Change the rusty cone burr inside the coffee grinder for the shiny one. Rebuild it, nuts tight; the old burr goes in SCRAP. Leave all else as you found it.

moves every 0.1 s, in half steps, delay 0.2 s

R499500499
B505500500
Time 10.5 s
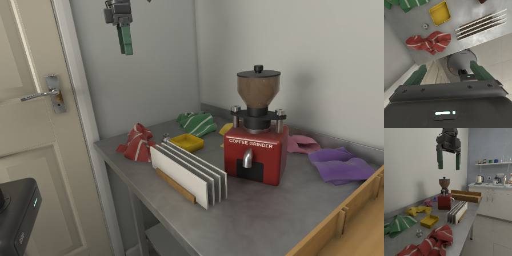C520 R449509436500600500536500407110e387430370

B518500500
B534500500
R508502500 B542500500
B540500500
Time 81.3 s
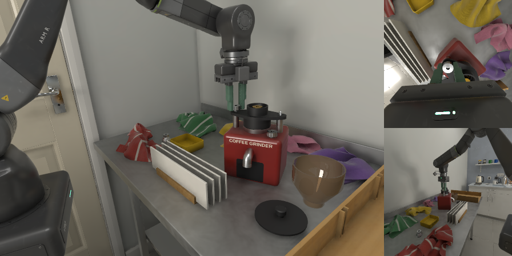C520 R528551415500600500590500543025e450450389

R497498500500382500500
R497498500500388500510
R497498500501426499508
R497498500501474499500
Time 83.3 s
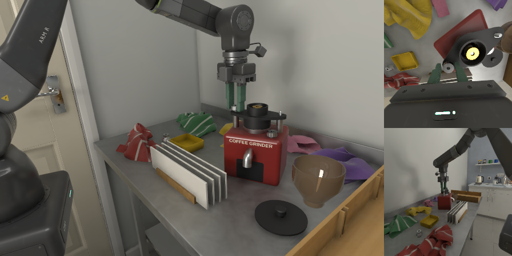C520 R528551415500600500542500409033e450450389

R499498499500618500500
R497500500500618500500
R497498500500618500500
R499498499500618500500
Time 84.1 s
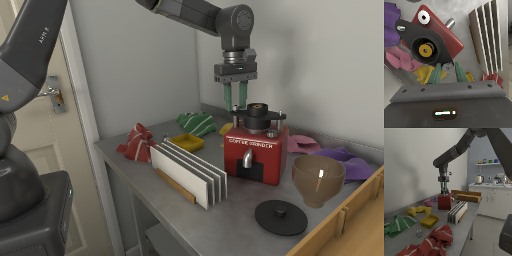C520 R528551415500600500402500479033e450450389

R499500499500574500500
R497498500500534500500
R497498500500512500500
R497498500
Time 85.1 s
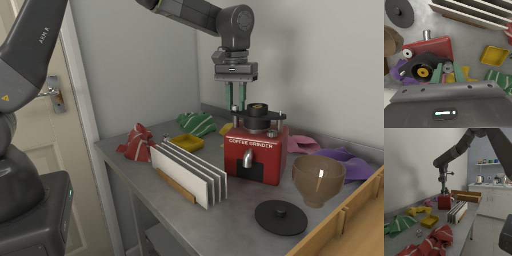C520 R528552415500600500417500556025e450450389

R497498500500384500500
R497498500500382500500
R497498500500382500500
R497498500500382500500
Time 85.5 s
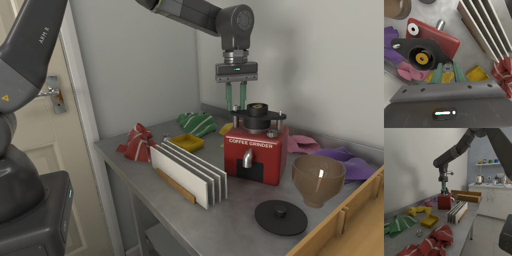C520 R528551415500600500401500490025e450450389

R497498500500380500500
R497498500500380500500
R497498500500382500500
R497498500500382500500
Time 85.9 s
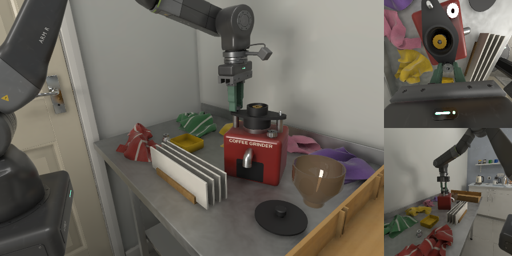C520 R528551415500600500446500416025e450450389

R497498500500382500500
R497498500500382500500
R497498500500382500500
R497498500500382500500
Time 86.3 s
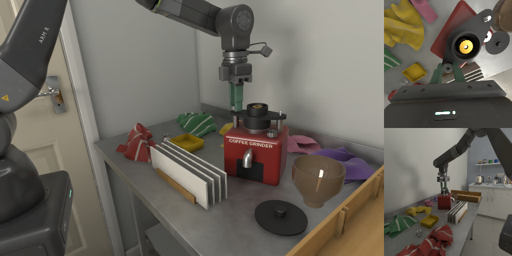C520 R528551415500600500532500405025e450450389

R497498500500382500500
R497498500500382500500
R497498500500382500500
R497498500499382501500
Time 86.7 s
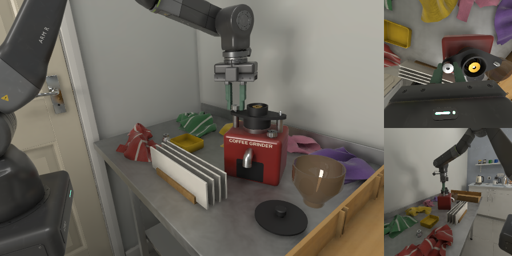C520 R528551415500600500594500466025e450450389

R497498500499382501500
R497498500500382500500
R497498500500382500500
R497498500500382500500
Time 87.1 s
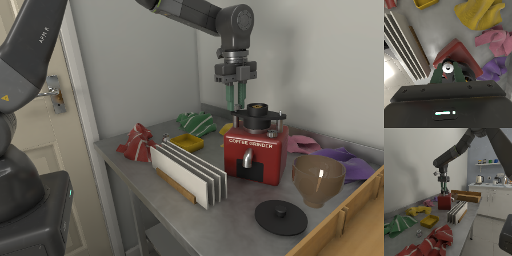C520 R528551415500600500590500543025e450450389

R497498500500382500500
R497498500500390500510
R497498500500426500508
R497498500500474500500
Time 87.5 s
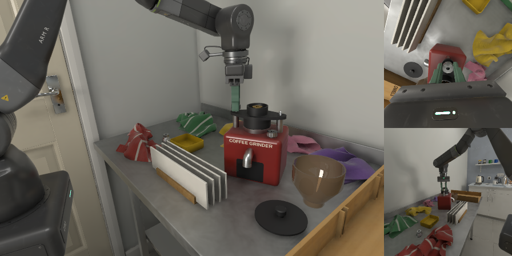C520 R528551415500600500513500599025e450450389

R499498499500540500500
R499498499500592500500
R499498499500614500500
R499498499500618500500
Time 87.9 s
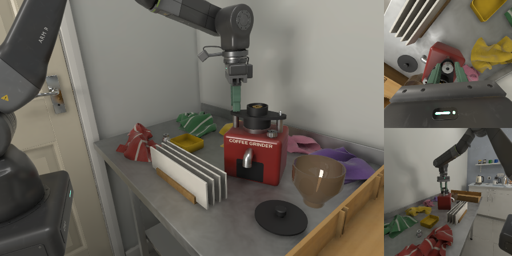C520 R528551415500600500514500599033e449450389

R499498499500618500500
R499498499500618500500
R499500499500618500500
R499500499500618500500
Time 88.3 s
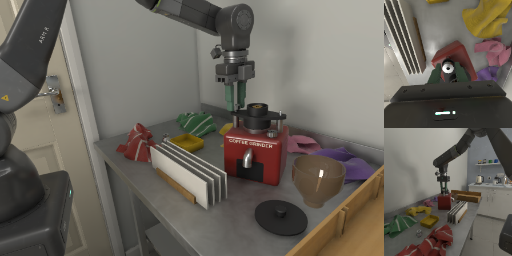C520 R528551415500600500586500551033e450450389

R499498499501618499500
R497498500501616499500
R497498500500616500500
R499498499500618500500
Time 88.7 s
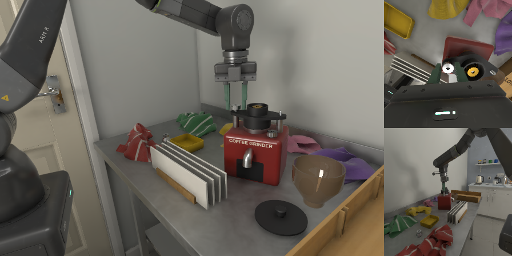C520 R528551415500600500594500465033e450450389

R499498499500618500500
R499498499500618500500
R499500499500618500500
R499500499501618499500
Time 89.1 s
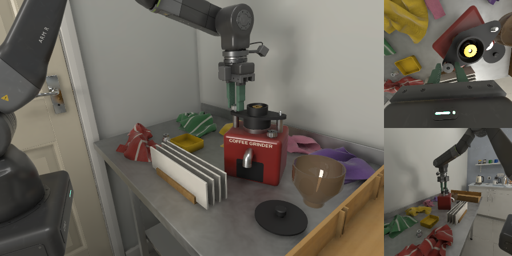C520 R528551415500600500532500405033e450450389

R497498500501618499500
R497496500500618500500
R499498499500618500500
R499500499501616499500
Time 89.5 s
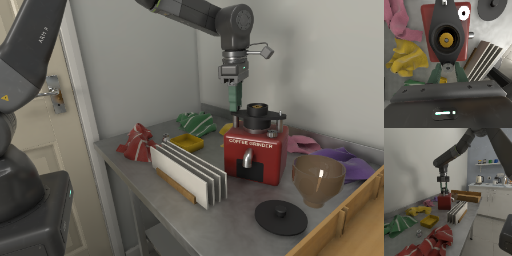C520 R528551415500600500455500411033e449450389

R499498499501616499500
R499498499500618500500
R499498499500618500500
R499500499500610500483
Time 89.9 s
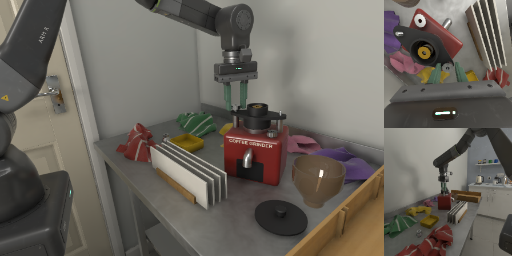C520 R528551415500600500402500479033e449450389

R497498500501574499500
R497498500501534499500
R499498499500512500500
hold
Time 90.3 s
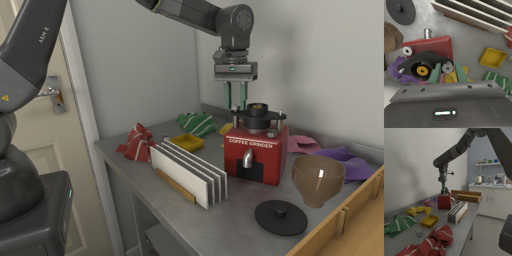C520 R528551415500600500416500554033e450450389

hold
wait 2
R497498500500450500500
R497498500500400500500
R497498500500384500500
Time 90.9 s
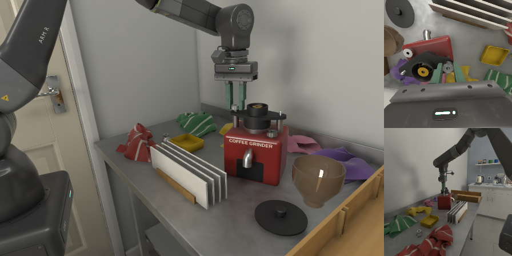C520 R528551415500600500417500556025e450450389

R497498500500382500500
R497498500500382500500
R497498500500382500500
R497496500500382500500
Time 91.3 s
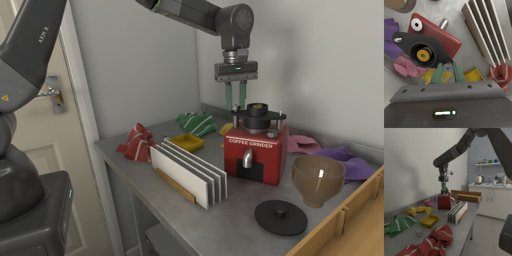C520 R528551415500600500401500489025e449450389

R497496500500382500500
R497496500500382500500
R497496500500382500500
R497496500499382499500
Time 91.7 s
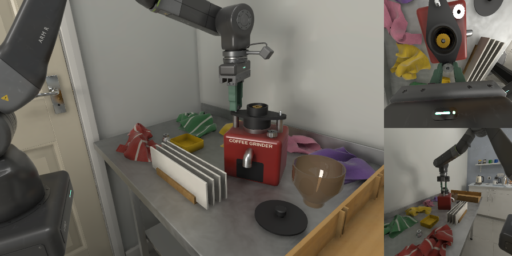C520 R528551415500600501456501410025e449450389

R497496500499382499500
R497496500500382500500
R497494500500382500500
R497494500499382499500
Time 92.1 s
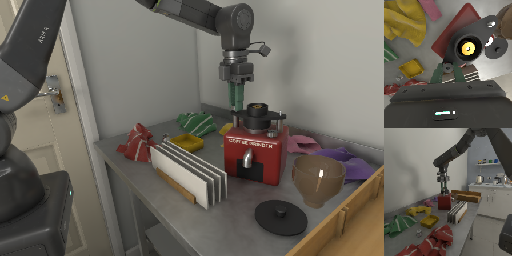C520 R528551415500600500543500410025e449450389

R497494500499382499500
R497494500500382500500
R497494500500382500500
R497494500500382500500
